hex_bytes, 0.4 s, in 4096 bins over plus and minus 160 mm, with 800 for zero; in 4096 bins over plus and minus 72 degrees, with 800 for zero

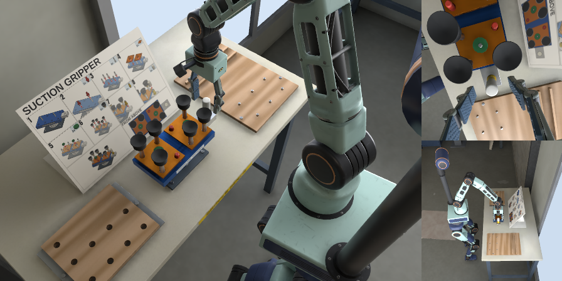R -9 839 732, 0 100 0, -78 0 63, 70. Base. Camera 1794, 0 82 57, 100 0 0

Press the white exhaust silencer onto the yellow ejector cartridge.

8018006FA8008008007D7800800800
